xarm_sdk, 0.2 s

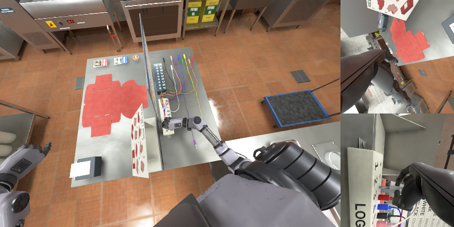R 432 -136 84, 88 23 -42, -11 95 29, 1, tips 15 34 108, 22 56 109, 5 45 63, -12 43 55, -28 41 51. L 546 431 353, 76 41 -49, -28 90 33, 71, tips 15 12 123, 26 -104 124, 5 -44 74, -11 -40 66, -27 -37 59. Base. Head -34 69. Camera 206 -32 843, 30 -20 -93, -57 -82 0
right.set_servo_cartesian([431.9, -136.2, 84.3, 144.9, 59.2, 155.6])
right.set_gripper_position(13)
right.move_thumb(15.1, 34.1, 107.8)
right.move_index(21.7, 55.9, 108.7)
right.move_middle(5.0, 45.3, 62.6)
right.move_ring(-11.8, 43.3, 55.3)
right.move_little(-27.9, 40.9, 50.8)
left.set_servo_cartesian([545.6, 430.7, 352.8, 146.6, 53.8, 169.1])
left.set_gripper_position(631)
left.move_thumb(15.0, 12.3, 123.0)
left.move_index(25.8, -104.4, 124.5)
left.move_middle(5.0, -43.6, 74.2)
left.move_ring(-11.3, -40.1, 66.2)
left.move_little(-27.0, -37.3, 59.4)
base.move(0.0, 0.0, 0.0)
head.move(-34.4, 68.8)

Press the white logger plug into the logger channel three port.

right.set_servo_cartesian([431.2, -135.7, 81.7, 144.9, 59.2, 155.6])
right.set_gripper_position(0)
right.move_thumb(18.5, 44.9, 102.7)
right.move_index(20.7, 46.3, 102.9)
right.move_middle(5.0, 45.0, 62.2)
right.move_ring(-11.6, 42.7, 55.4)
right.move_little(-27.6, 40.7, 50.1)
left.set_servo_cartesian([545.5, 430.7, 352.7, 146.6, 53.8, 169.1])
left.set_gripper_position(634)
left.move_thumb(15.0, 12.0, 123.1)
left.move_index(25.9, -104.4, 124.4)
left.move_middle(5.0, -44.0, 74.1)
left.move_ring(-11.1, -39.4, 66.4)
left.move_little(-26.9, -37.4, 59.3)
base.move(0.1, -0.1, 0.0)
